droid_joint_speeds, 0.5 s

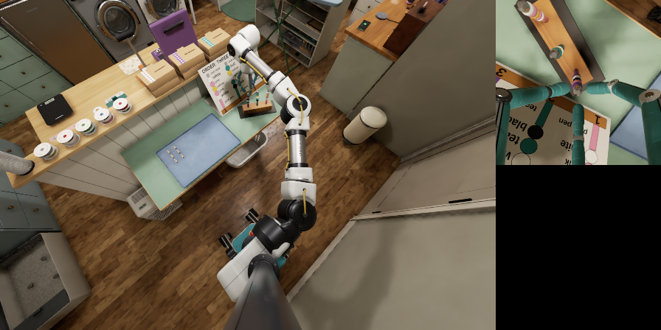R joints 112 48 -95 52 94 -101 -87, 691 -541 183, 0 1 -100, -3 100 1, 25, tips 0 -19 200, 16 9 200, -16 9 200. Torso joints 253. Base. Camera 131 -47 951, 27 -23 -93, -66 -75 0

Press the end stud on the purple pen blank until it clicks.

[-0.04, 0.02, 0.01, 0.03, -0.01, 0.04, 0.01, 0.90, 0.000, 0.006, 0.000, -0.004, -0.002, 0.000, 0.004, -0.002, 0.000, 0.000, 0.000, 0.000, 0.000]
